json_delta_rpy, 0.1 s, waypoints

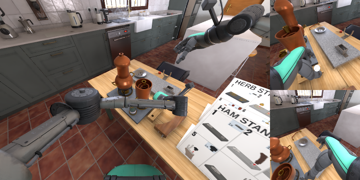R 577 -206 1092, 12 53 -84, 97 -23 -1, 96, tips 15 -21 118, 21 115 119, 4 115 120, -12 116 117, -28 111 98. L 479 -170 849, 30 -34 -89, -74 -67 0, 35, tips 15 -12 125, 15 -81 125, 7 -43 74, -10 -40 66, -22 -39 59. Base. Head 0 38. Camera 143 0 1290, 70 0 -71, 0 -100 0

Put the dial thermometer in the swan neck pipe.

{"right": {"position": {"x": 0.1, "y": 0.0, "z": 0.9}, "rotation": {"roll": 0.2, "pitch": -0.3, "yaw": 0.5}, "thumb": {"thumb_x": -0.8, "thumb_y": 0.0, "thumb_z": 0.1}, "index": {"index_x": 0.5, "index_y": 0.3, "index_z": 0.3}, "middle": {"middle_x": 0.0, "middle_y": 0.0, "middle_z": -0.1}, "little": {"little_x": -0.4, "little_y": 1.4, "little_z": -1.1}}, "left": {"position": {"x": -0.7, "y": -0.1, "z": -13.4}, "rotation": {"roll": -0.1, "pitch": -0.2, "yaw": 0.0}, "grip": 0.37, "thumb": {"thumb_x": 0.1, "thumb_y": 0.2, "thumb_z": 0.0}, "index": {"index_x": 0.0, "index_y": -0.2, "index_z": 0.0}, "middle": {"middle_x": 0.0, "middle_y": 0.0, "middle_z": -0.2}, "ring": {"ring_x": 0.0, "ring_y": -0.4, "ring_z": 0.2}, "little": {"little_x": 0.2, "little_y": 0.0, "little_z": 0.1}}, "base": {"forward": 0.4, "left": 0.2, "turn_left": 0.0}, "head": {"pan": -0.5, "tilt": -0.4}}
